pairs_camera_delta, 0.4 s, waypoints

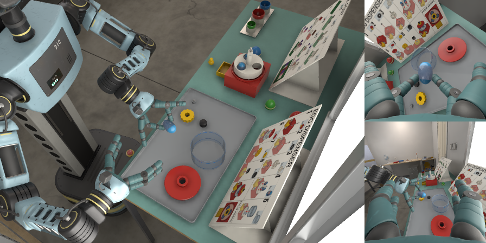R -117 87 829, 53 -69 49, 85 48 -24, 112, tips 19 -66 131, 19 66 131, -19 66 131, -19 -66 131. L -53 10 1035, 73 62 29, -68 69 23, 112, tips 19 92 115, 19 -93 114, -19 -19 131, -19 20 131. Base. Camera 1061, -7 -55 -83

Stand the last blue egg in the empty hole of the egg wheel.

R: position x=+0 y=-1 z=+0 rotation rx=-0.1 ry=+0.0 rz=+0.0 | L: position x=+88 y=-81 z=+22 rotation rx=+29.8 ry=+18.7 rz=+13.3 thumb thumb_x=+0 thumb_y=-1 thumb_z=+1 index index_x=+0 index_y=+1 index_z=+1 middle middle_x=+0 middle_y=+12 middle_z=-4 ring ring_x=+0 ring_y=-13 ring_z=-4 | base forward=+0 left=+0 turn_left=+0.0
